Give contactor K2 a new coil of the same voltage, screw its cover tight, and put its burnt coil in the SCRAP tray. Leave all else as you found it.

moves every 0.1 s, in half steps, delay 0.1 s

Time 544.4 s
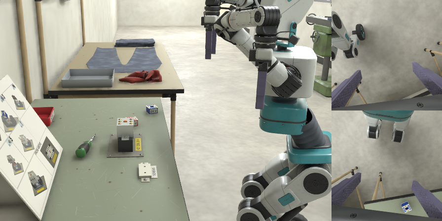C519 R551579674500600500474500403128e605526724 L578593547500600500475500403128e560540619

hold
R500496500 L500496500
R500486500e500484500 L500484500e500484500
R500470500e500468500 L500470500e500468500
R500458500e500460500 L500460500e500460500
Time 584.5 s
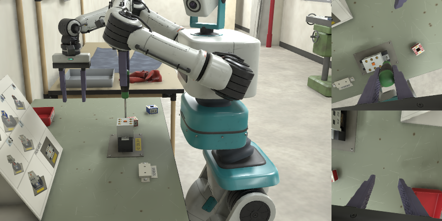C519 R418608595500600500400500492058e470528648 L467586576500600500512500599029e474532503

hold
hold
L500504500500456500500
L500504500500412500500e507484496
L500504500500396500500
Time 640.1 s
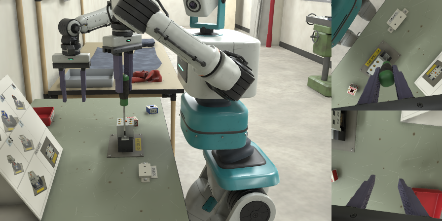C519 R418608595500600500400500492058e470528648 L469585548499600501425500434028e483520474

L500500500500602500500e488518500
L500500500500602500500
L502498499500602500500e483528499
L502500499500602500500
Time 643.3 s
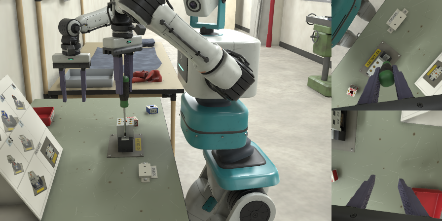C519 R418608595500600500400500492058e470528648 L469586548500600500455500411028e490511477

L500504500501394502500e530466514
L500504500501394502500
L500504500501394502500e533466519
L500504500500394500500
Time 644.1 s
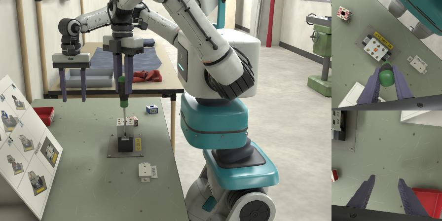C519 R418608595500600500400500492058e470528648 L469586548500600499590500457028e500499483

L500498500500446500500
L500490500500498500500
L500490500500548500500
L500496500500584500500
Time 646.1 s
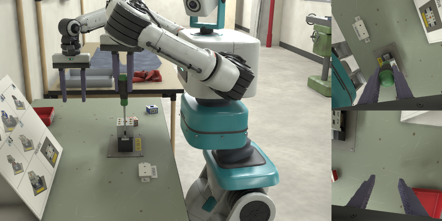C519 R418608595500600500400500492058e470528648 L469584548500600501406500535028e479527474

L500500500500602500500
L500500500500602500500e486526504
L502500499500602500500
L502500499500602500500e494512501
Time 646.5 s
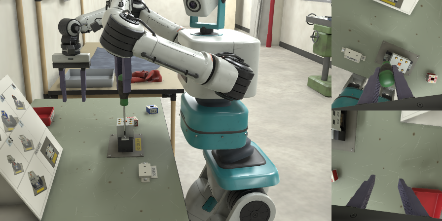C519 R417608595500600500400500492058e470528648 L469584548501600500459500591028e476533475

L500500500500602500500e500500500
L500500500500596500500
L500506500500558500500
L500514500500520500500e499504498
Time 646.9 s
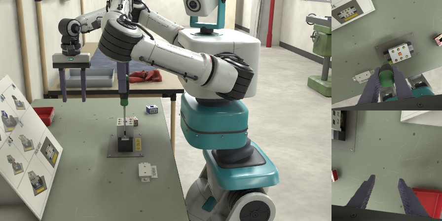C519 R418608595500600500400500492058e470528648 L469585548500600500522500598028e475535476

Le501500497
L500504500
hold
hold
L500504500500454500500
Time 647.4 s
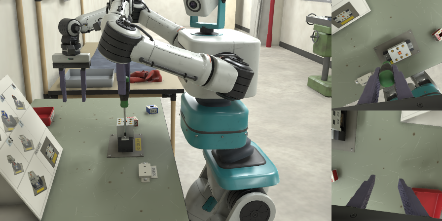C519 R418608595500600500400500492058e470528648 L469586548500600500523500597028e475535475

L500504500500410500500e510478494
L500504500500396500500
L501504502500394500500e514472496
L501504502500394500500
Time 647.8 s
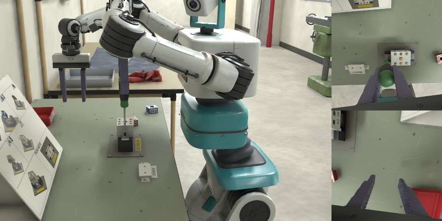C519 R418608595500600500400500492058e470528648 L469586548500600500462500592028e477530475

L501504502500394500500e516472495
L498504501502394499500
L498504501502394499500e518470498
L499504503500394500500
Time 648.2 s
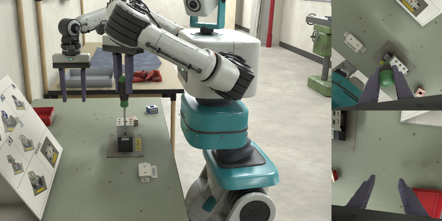C519 R418608595500600500400500492058e470528648 L469586548500600500407500537028e481523474

L501504502501394502500e522468501
L500504500501394502500
L498504501503394501500e523468502
L498504501502394499500
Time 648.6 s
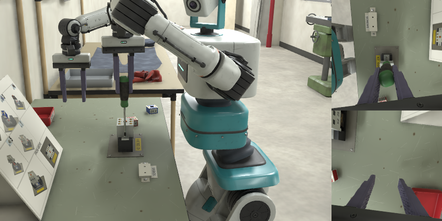C519 R418608595500600500400500492058e470528648 L469586548500600500408500460028e486516475

L498504501500394500500e524466509
L501504502501394502500
L500504500501394502500e529464513
L498504501501394502500
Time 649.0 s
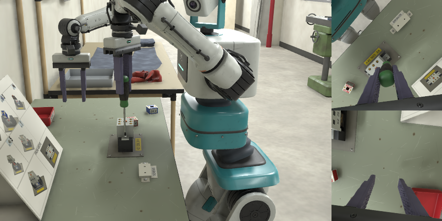C519 R418608595500600500400500492058e470528648 L469586548499600500465500406028e491508477

L498504501500394500500e530466519
L500504500500394500500
L500504500501394502500e534468521
L500504500501394502500e523480514
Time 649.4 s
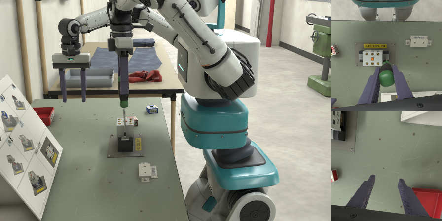C519 R418608595500600500400500492058e470528648 L469586548500600499542499409028e498501482

L500504500501394502500e504496502
L500506500500394500500
L500504500500402500500
L500498500500446500500
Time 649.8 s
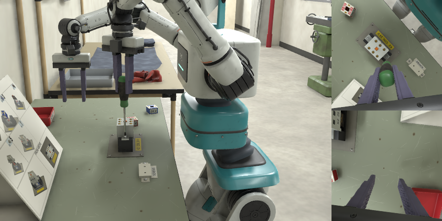C519 R418608595500600500400500492058e470528648 L469586548500600499594500466028e501499484

L500492500500498500500
L500490500500548500500
L500494500500584500500e475524478
L498498501500600500500
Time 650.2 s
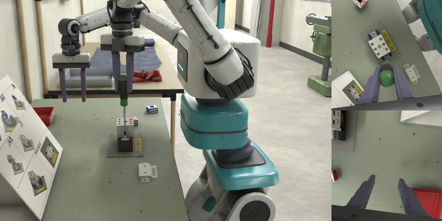C519 R418608595500600500400500492058e470528648 L469584548500600499589500455028e499501481

L500500500500602500500e469532480
L500500500502600499500
L500500500500602500500e471532483
L498500501500602500500
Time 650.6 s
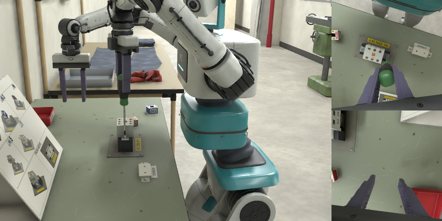C519 R418608595500600500400500492058e470528648 L469584548499600500532500405028e492509477

L501500502499602498500e473530491
L500500500499602498500
L500500500500602500500
L500500500500600500500e480530494
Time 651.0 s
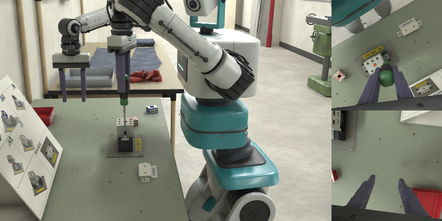C519 R418608595500600500400500492058e470528648 L469584549500600500455500411028e485516475

L500500500500600500500
L501500502500602500500e485524498
L500500500500602500500e489518497
L502500499500602500500
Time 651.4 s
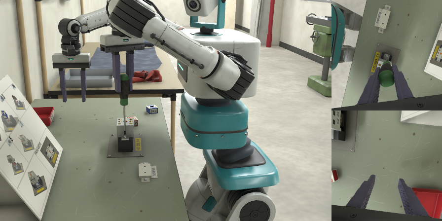C519 R418608595500600500400500492058e470528648 L469584549500600501405500468028e482522474

L500500500500602500500e485528498
L500500500500602500500
L501500502500602500500e485528502
L502500499500602500500
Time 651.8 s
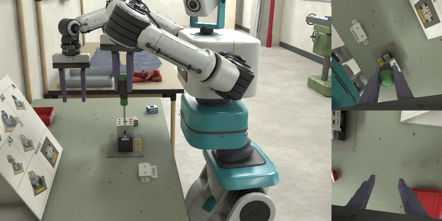C519 R418608595500600500400500492058e470528648 L469584549500600501410500544028e478528475

L500500500500602500500e488524503
L500500500500602500500
L500500500500602500500e494512501
L500500500500602500500e498502501
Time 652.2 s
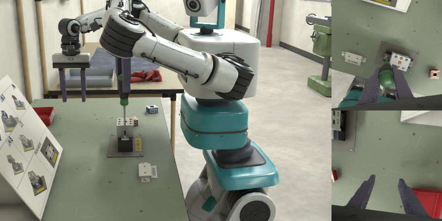C519 R417608595500600500400500492058e470528648 L469584548501600500468500595028e476533475

L500500500500596500500
L500506500500560500500
L499514498
hold
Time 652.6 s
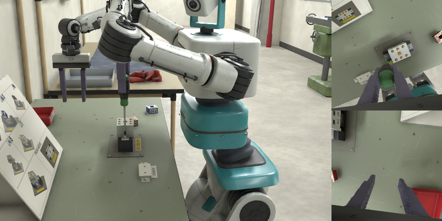C519 R417608595500600500400500492058e470528648 L469585548501600500523500597029e475536476

L500504500
hold
hold
L500504500500456500500e509484495
L500504500500410500500
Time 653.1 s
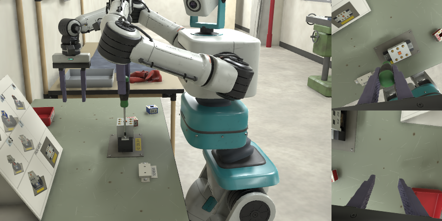C519 R418608595500600500400500492058e470528648 L469586548500600500519500598028e475534475

L500504500500394500500
L501504502500394500500e515470493
L501504502500392500500
L501504502500392500500
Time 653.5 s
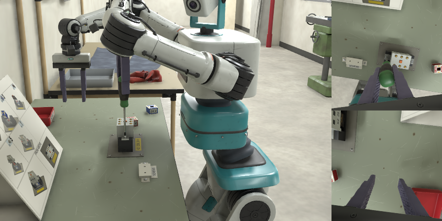C519 R418608595500600500400500492058e470528648 L469586548500600500444500583028e478528474

L501504502500392500500e518470496
L500504500502392499500
L498504501502394499500e520468497
L499504503500394500500
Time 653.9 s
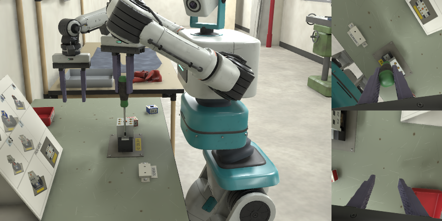C519 R418608595500600500400500492058e470528648 L469586548500600500401500516028e482521474

L499504503501392502500
L500504500501392502500e525466503
L498504501503392501500
L498504501501392502500e527466509
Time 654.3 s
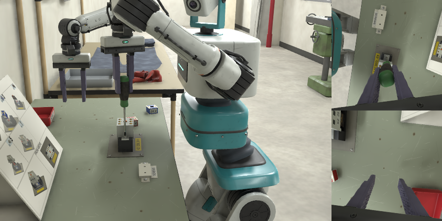C519 R418608595500600500400500492058e470528648 L469586548500600500420500440028e487514475

L498504501501392502500
L498504501501392502500e529464513
L500504500501394502500
L500504500501394502500e532464518
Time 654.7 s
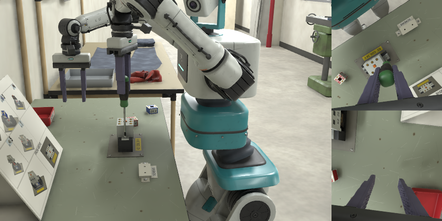C519 R418607595500600500400500492058e470528648 L469586548500600500488500401028e493506478

L500504500500392500500
L500504500500392500500
L500504500500394500500e517484513
L500504500500400500500e505496504
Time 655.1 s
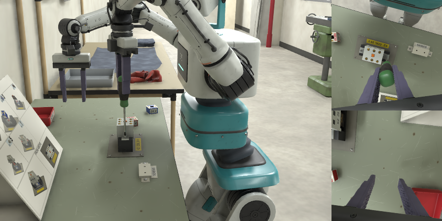C519 R418608595500600500400500492058e470528648 L469586548500600499563500423028e499501482

L500504500500438500500
L500504500500478500500
hold
hold
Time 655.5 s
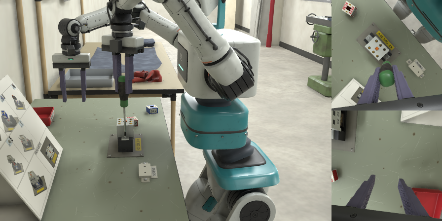C519 R418608595500600500400500492058e470528648 L469586548500600499587500451028e499500482

L500488500
L500472496
L499460475
L500460451
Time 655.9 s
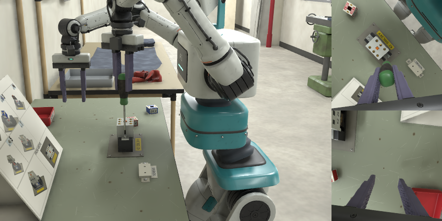C519 R417608595500600500400500492058e470528648 L469582547500600499587500451028e501500480

L500474425
R503500498500500500503 L499490407
R515500491 L500498401e533514421
R531500478500500500506 L500500401e536516426
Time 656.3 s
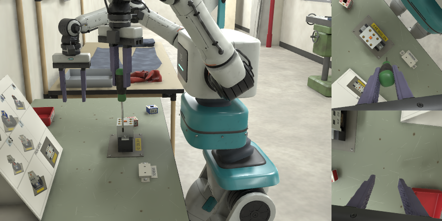C519 R418608595500600500400500492058e470528648 L468577530500600500587500451028e507502463

R553500465 L498498402e535526427
R571498451500500500510 L499498404e525544423
R581498445 L500498408e522546430
R587498444499500498504 L499498418
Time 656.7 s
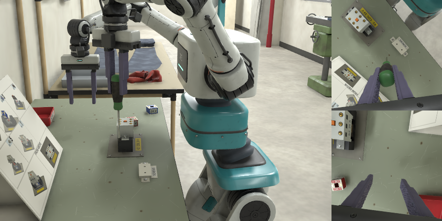C519 R431607586499600500400499492069e472524647 L468577508500600500587500451028e514511446

R589498443 L499498442
R589498443499500498505e506470468 L500498465
R587500444 L498500482
R585500443500500500504
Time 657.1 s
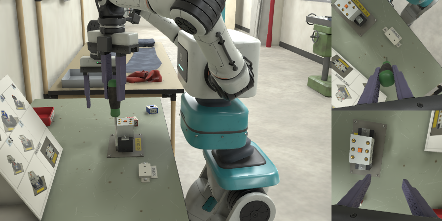C519 R451607573500600500400500492078e474517640 L468577497500600500587500451028e517514440

R581502445
R570508454499500498500 L501498502
R541520472
R515528491
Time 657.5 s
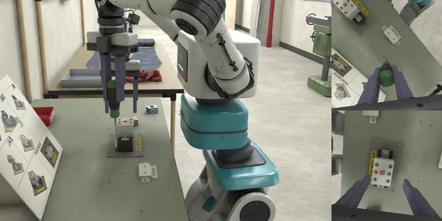C519 R467608562499600500400499492082e473514631 L468576496500600499587500451028e517514440

R503520501
hold
L500500500
hold
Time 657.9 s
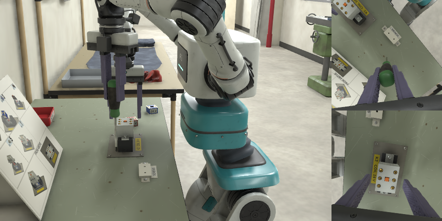C519 R468612562500600500400500492082e472515631 L468576497500600499587500451028e517514440

R500502500
R500510500
R500522500
R500532500e493504488
R498538501
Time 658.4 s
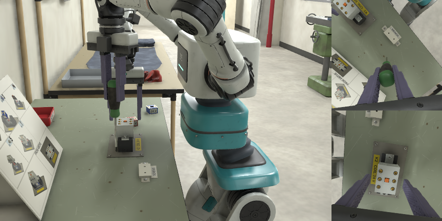C519 R468615562500600500400500492082e471516629 L468576497500600499587500451028e517514440

R500532500
R500522500
R500510500
hold
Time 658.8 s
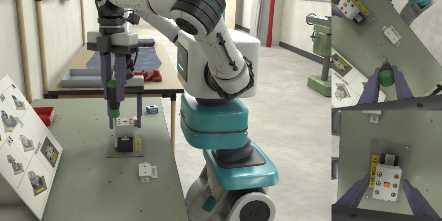C519 R468621562500600500400500492082e469517628 L468577497500600499587500451028e517514440

hold
R500500500500500500469
hold
hold
hold
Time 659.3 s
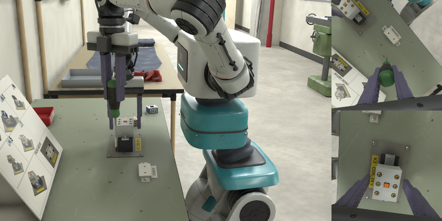C519 R468621562500600500400500492061e469517628 L468577497500600499587500451028e517514440

hold
hold
R500496500
R500480500500500500493
R498460501500500500504
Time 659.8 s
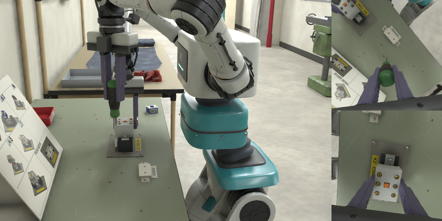C519 R468621562500600500400500492056e470517628 L468577497500600499587500451028e517514440

R494432499
R483416499
R447440495e509494506
R413476493e489512490
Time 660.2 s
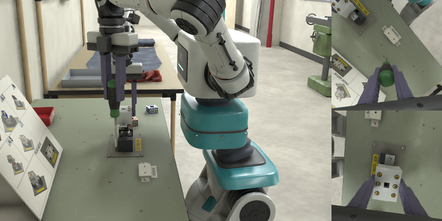C519 R465606562500600499400500492056e473514632 L468576497500600499587500451028e517514440

R396504491e474528481
R391518492e468534475
R403538492
R418558492
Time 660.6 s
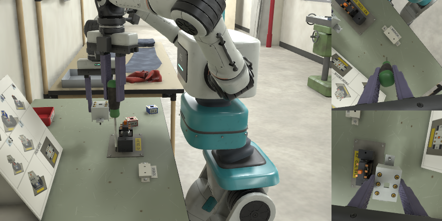C519 R442607560501600500400501492056e466522627 L468576497500600499587500451028e517514440

R450578496
R480586498
R497572499
R500546500
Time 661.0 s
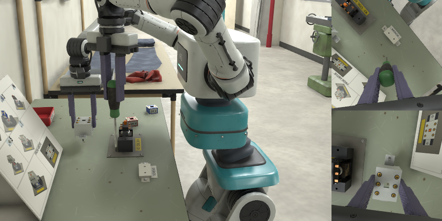C519 R433622559501600500400501492056e462529624 L468577497500600499587500451028e517514440

R500522500
hold
hold
hold
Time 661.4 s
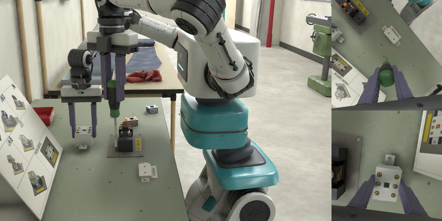C519 R433628559500600500400500492056e460532623 L468577497500600499587500451028e517514440

R500504500
R500512500
R501514497e499502491
R501512497
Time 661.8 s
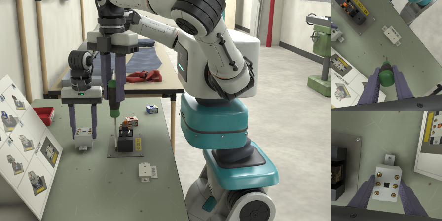C519 R433631559500600500400500492056e460533622 L468577497500600499587500451028e517514440

R500506500
R501502502500500500526
hold
R500500500
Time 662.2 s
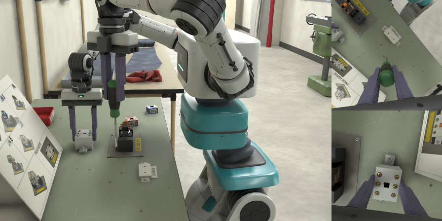C519 R433631559500600500400500492068e460533622 L468576497500600499587500451028e517514440

hold
R500498500
R500484500
R500464500
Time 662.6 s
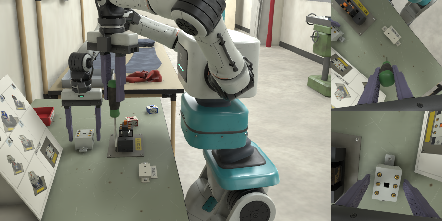C519 R433630559500600500400500492082e460533622 L468577497500600499587500451028e517514440

R504440500
R515426502500500500493
R543436504
R572458507500500500486e527456521
